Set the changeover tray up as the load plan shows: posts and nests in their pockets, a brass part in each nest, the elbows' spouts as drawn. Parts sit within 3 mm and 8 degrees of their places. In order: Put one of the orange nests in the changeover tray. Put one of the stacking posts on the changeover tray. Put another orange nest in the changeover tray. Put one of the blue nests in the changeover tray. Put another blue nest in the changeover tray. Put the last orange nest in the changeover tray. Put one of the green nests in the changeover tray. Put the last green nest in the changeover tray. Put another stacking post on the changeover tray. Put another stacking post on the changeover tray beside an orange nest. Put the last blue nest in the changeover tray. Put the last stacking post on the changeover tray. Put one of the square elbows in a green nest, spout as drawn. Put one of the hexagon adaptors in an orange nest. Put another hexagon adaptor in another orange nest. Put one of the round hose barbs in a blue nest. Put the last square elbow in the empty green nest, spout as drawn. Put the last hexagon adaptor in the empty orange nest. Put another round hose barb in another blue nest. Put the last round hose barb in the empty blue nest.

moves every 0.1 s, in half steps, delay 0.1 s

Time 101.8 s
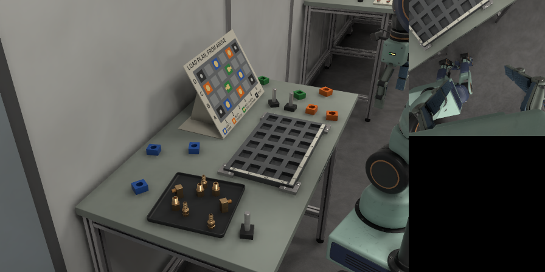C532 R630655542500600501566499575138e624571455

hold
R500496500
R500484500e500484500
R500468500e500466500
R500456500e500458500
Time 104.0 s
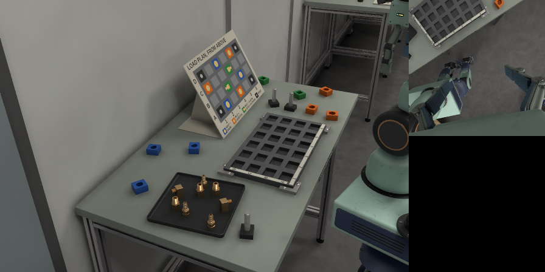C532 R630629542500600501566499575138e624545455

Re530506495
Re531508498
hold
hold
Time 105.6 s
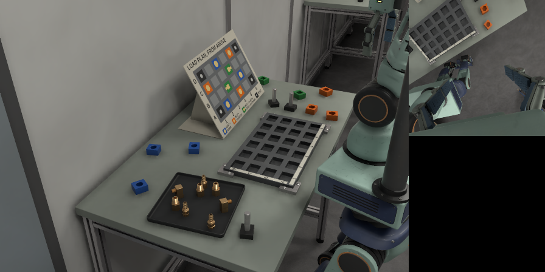C532 R627629575500600501566500575138e627546486

B508493500
hold
hold
hold
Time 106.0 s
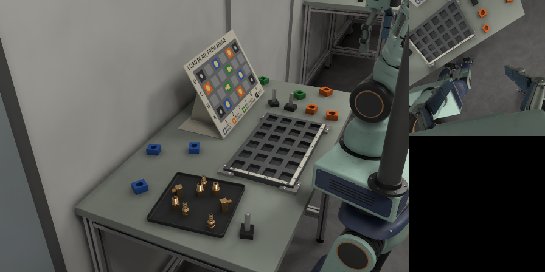C532 R626629579500600501566500575138e626546493

hold
hold
hold
R489504500500508500460
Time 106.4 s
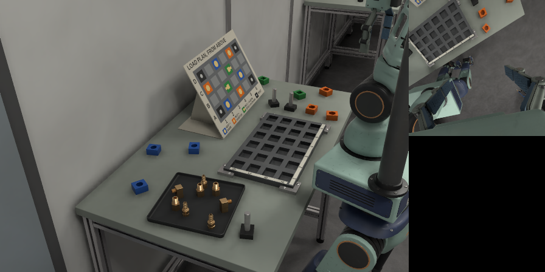C532 R626629579500600501566500575138e626546492

R474512500500520500460
R450530505500534500460
R432552513500544500460
R425570525500548500460
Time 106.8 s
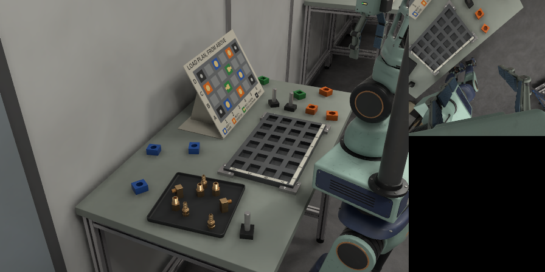C532 R619633580500600501579500561106e623545493

R424582536500548500460
R436590545500544500469
R450594553502540501500
R466598562502538501500
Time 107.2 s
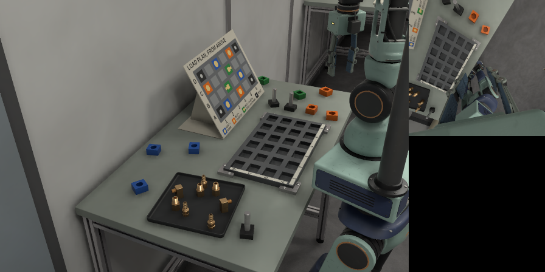C532 R603652588500600499595500530054e607543508

R483596567502534501500
R500596572503530499500
R515596573504528500500
R528592574504526502500
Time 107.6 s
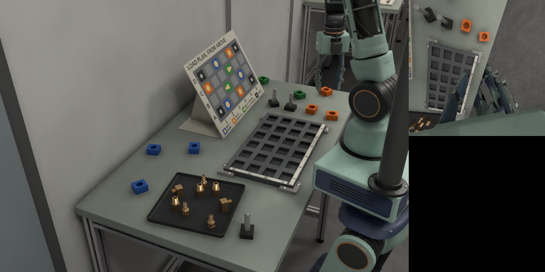C532 R600673602501600499600499505054e585551532

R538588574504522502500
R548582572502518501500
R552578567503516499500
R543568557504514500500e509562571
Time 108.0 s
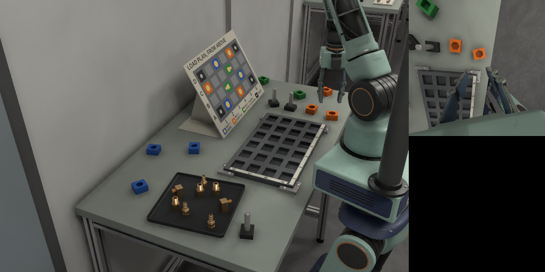C532 R608692618500600498599500488054e580566555

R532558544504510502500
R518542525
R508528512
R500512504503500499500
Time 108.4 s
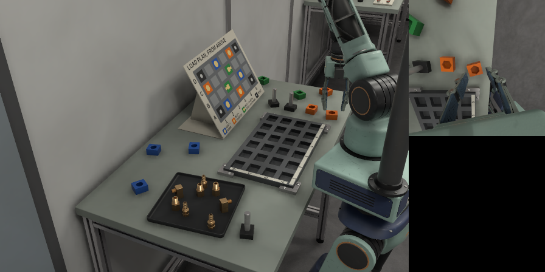C532 R614704626499600499598500482054e582577568

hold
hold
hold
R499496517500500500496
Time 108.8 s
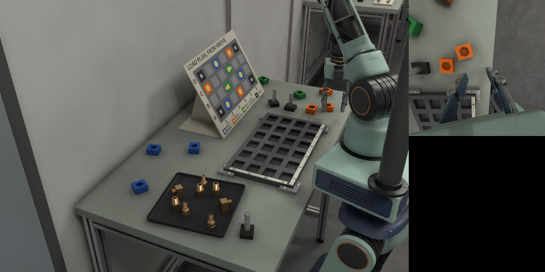C532 R614705626500600500598500481054e582578569

R498492536500498500500
R496490557
R494490567500498500500
R494500552
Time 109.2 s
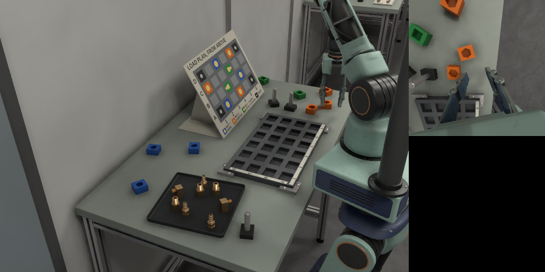C532 R613703636500600500598500482050e582581572

R497510527
R498510510
hold
R500500500
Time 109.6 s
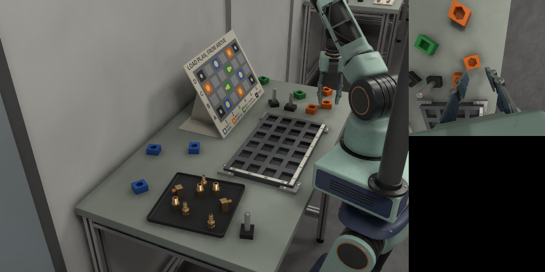C532 R612704641500600500598500483050e583587575

hold
R501498503502500501504
R500496511
R500494522
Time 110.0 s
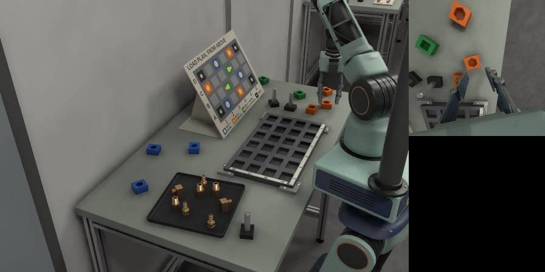C532 R612704642500600500598500483053e583586575

R500494532
R500494537
R500502526
R501510513
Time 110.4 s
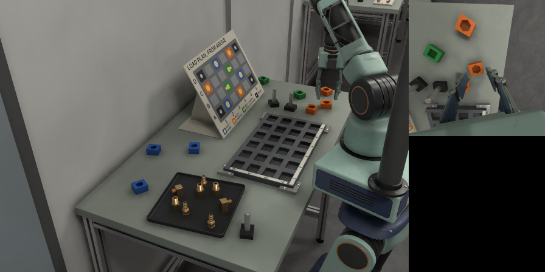C532 R612702649500600500598500483054e584590577

R501510503
R499504502
hold
hold
R500510500500502500500
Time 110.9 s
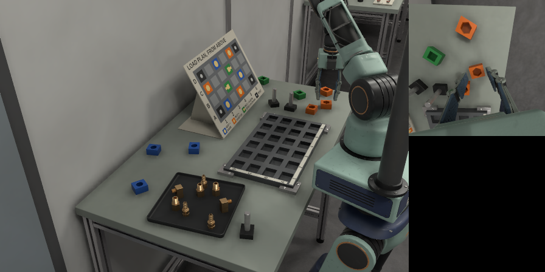C532 R612704649500600501598500483054e585592579

R500522500
R500524500
R500518500500500500476
hold
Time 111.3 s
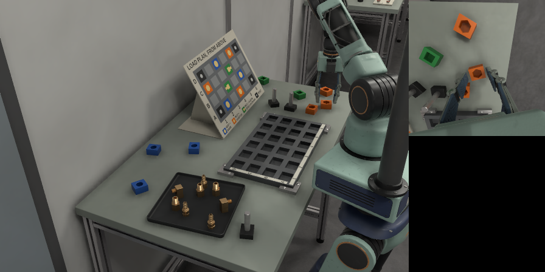C532 R612707649500600500598500482054e585594580

hold
hold
hold
hold
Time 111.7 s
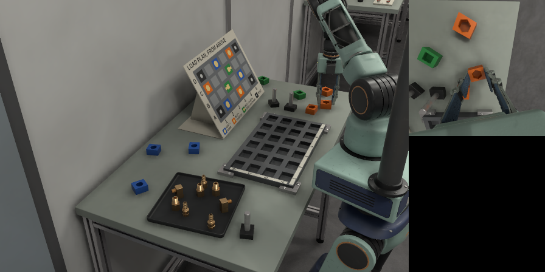C532 R612708649500600500598500482041e585594580

R500498500
R500486500
R498468495
R488446476500492500500e482458471
R474436452500482500500e474436452
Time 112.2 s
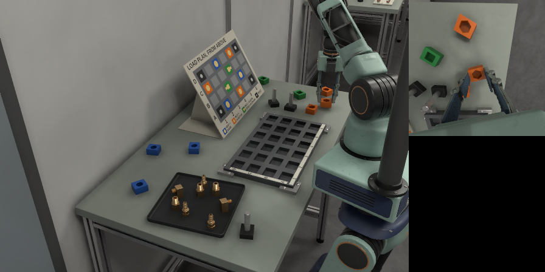C532 R612705649500600501598500482041e585592579

R458446424498470499500
R448464400498458499500
R446482391498448499500
R447492389496440498500
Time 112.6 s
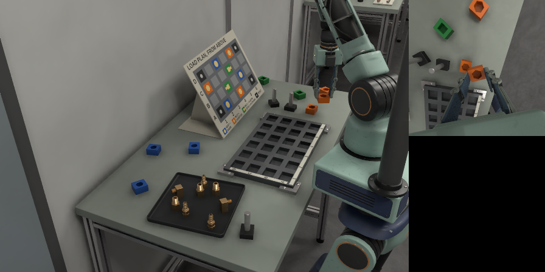C532 R604694633500600502600500504041e580575565

R447500389496434498500
R447506387496432500500
R448508385496434500500
R449510388497436501500
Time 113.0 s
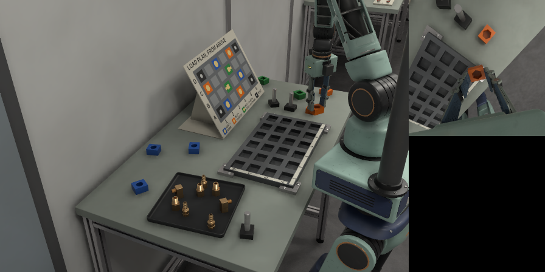C532 R592694608500600501586499550041e580561549

R449512388497440501500
R454516392498448499500
R460520408498460499500
R469522429497474501500
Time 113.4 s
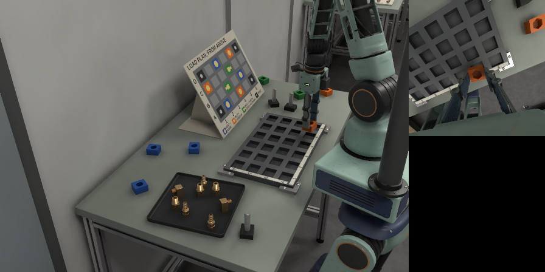C532 R582697584500600501556499583041e582554537

R482522456497486501500
R491520481
R496512494
R500504500
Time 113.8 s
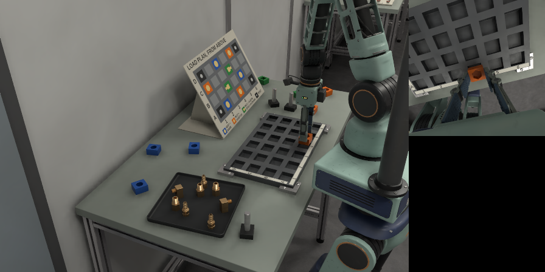C532 R577702573500600501544499590041e581554536

R502500501500500500500
hold
hold
R496502500500498500500
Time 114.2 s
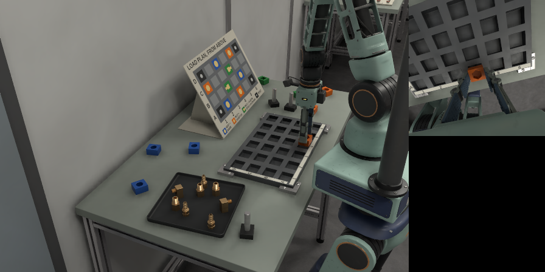C532 R577702573500600500544500590041e581554536

R494508500
R496510500
R499510502
R502510501
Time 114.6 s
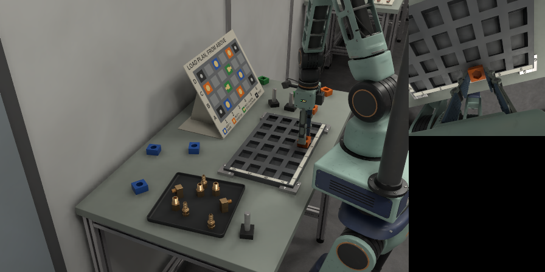C532 R576704573500600500544500590041e580555538

R500510500e493506512
R500512500e491508511
R500512500e495508511
R500512500e498508510
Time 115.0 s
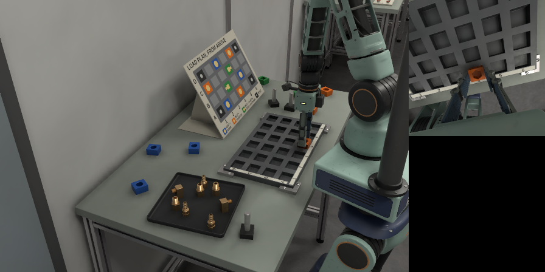C532 R577707573500600500544500590041e579556540

R500510500
hold
hold
R500500500
hold
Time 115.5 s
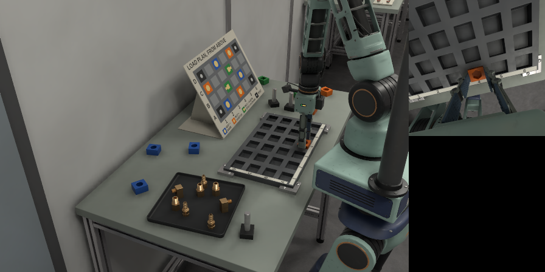C532 R577708573500600501544499590041e579557541

hold
hold
R500500500500500500510
R500500500500500500507
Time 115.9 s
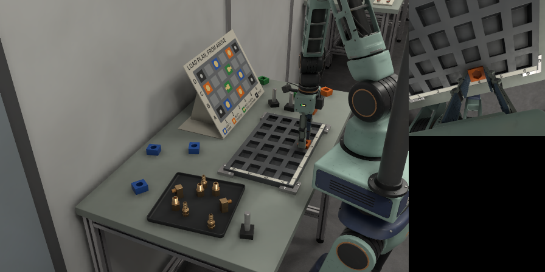C532 R577708573500600501544499590041e578557541

hold
hold
R499496502
R498484504
